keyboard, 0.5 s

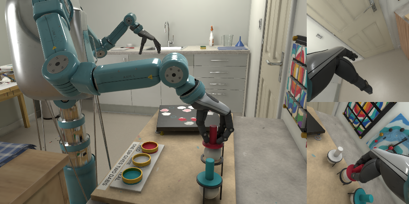R 147 298 566, 0 100 1, 100 0 9, 15, tips 15 31 124, 21 62 125, 4 61 125. L -30 164 1463, 0 100 0, -98 0 -18, 96, tips 15 12 123, 21 -106 124, 4 -106 125. Base. Camera 432, -1 32 95, 100 4 0

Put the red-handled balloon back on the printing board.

R> f37 x3
